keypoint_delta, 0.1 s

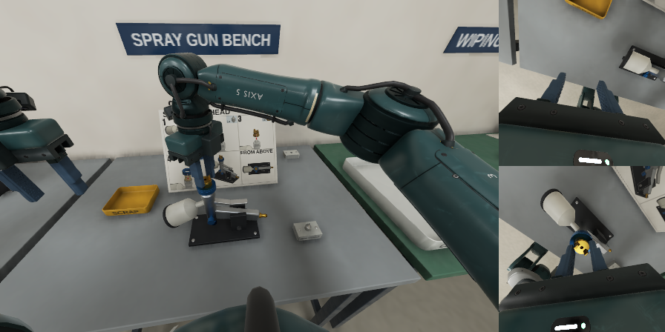R -103 251 295, -1 100 -1, 46 1 89, 28. L -344 211 213, 0 100 0, 97 0 23, 59. Base. Camera 456, 0 60 80, 100 0 0

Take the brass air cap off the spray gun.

R500495500513501524487500476 L500500500 B500500500
